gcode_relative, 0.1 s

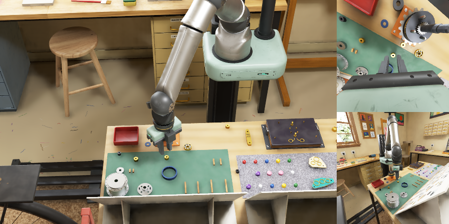R 512 -281 51, -1 1 -100, -56 83 1, 22. Base. Camera 1534 -255 1266, -70 -1 -71, 2 100 -3

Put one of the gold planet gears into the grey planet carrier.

G91 G1 X0.1 Y0.2 Z-0.9
